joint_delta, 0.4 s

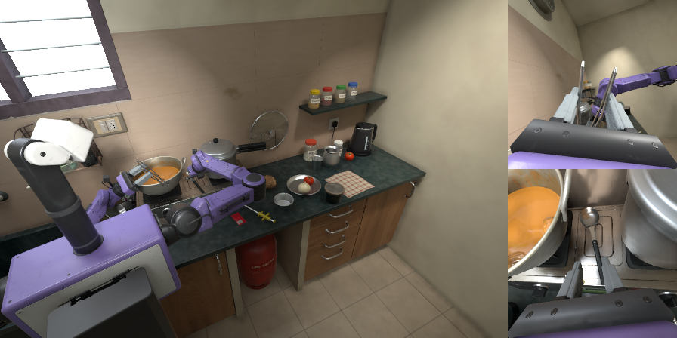R joints 155 94 24 111 56 64 7, 545 -453 227, 61 1 -79, 0 -100 -2, 36. L joints 48 -2 129 75 -26 -48 79, 490 -224 391, -10 -91 39, -93 -6 -37, 49. Torso joints 815. Base. Camera -543 -139 974, 71 -45 -55, -56 -83 -5

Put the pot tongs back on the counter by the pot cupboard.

R509475669594444795589496 L501499500498502495499490 B500500500
